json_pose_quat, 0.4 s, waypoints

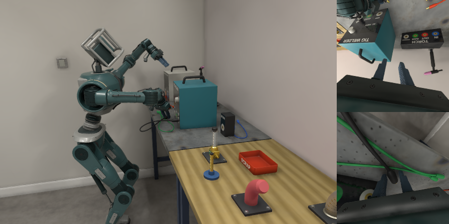R 432 155 898, 27 33 -91, -77 64 1, 33. L 441 269 1249, 68 -19 -71, 26 97 -1, 33. Base. Camera 502 -1585 1487, -3 95 -30, 100 2 -3
{"right": {"position": [0.432, 0.155, 0.898], "rotation": [0.195, -0.415, 0.884, 0.095], "gripper": 0.033}, "left": {"position": [0.441, 0.269, 1.249], "rotation": [0.379, 0.119, 0.916, -0.055], "gripper": 0.033}, "base": [0.000, 0.000, 0.000]}

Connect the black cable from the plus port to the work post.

{"right": {"rotation": [0.196, -0.416, 0.883, 0.095], "gripper": 0.000}, "left": {"position": [0.441, 0.269, 1.248], "rotation": [0.377, 0.119, 0.917, -0.054]}}
